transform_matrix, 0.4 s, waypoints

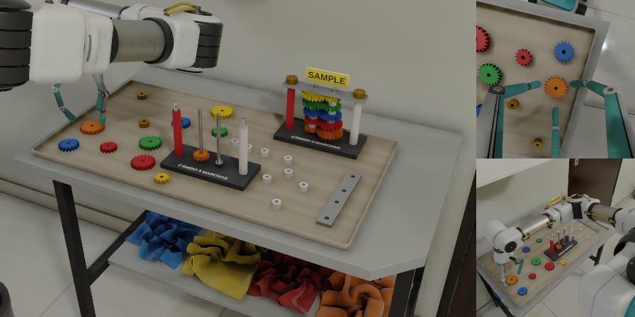R 491 116 46, 0 0 -100, 21 98 0, 70, tips 0 -41 199, 36 21 199, -36 20 199. Base. Camera -379 -822 739, 71 43 -55, 52 -85 0
matrix: -0.977 0.215 -0.003 0.491 0.215 0.977 -0.003 0.116 0.002 -0.004 -1.000 0.046; gripper: 0.070; thumb: 0.000 -0.041 0.199; index: 0.036 0.021 0.199; middle: -0.036 0.020 0.199
base: 0.000 0.000 0.000

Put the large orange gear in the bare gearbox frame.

matrix: -0.977 0.215 -0.002 0.491 0.215 0.977 -0.001 0.117 0.002 -0.002 -1.000 0.017; thumb: 0.000 -0.041 0.200; middle: -0.036 0.021 0.199
